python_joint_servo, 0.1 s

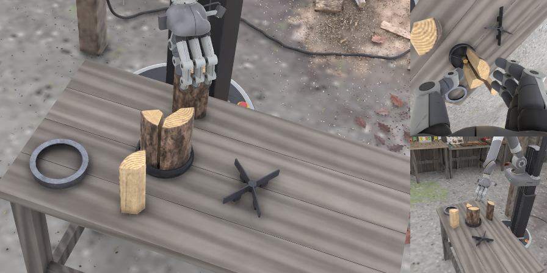R joints -3 26 37 121 -33 22 -7, 494 339 270, 23 30 -93, 45 81 37, 65, tips 0 -45 175, 30 44 178, 0 43 178, -30 43 178. Torso joints 862. Camera 1458 969 1369, -57 -33 -75, -58 81 8
arm.servo_j([-0.046, 0.454, 0.647, 2.105, -0.579, 0.379, -0.121])
arm.gripper.move(0.065)
arm.move_thumb(0.000, -0.045, 0.175)
arm.move_index(0.030, 0.044, 0.178)
arm.move_middle(0.000, 0.043, 0.178)
arm.move_ring(-0.030, 0.043, 0.178)
torso.move(0.862)

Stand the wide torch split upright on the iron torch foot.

arm.servo_j([0.151, 0.483, 0.772, 2.140, -0.271, 0.448, -0.318])
arm.move_thumb(0.000, -0.046, 0.175)
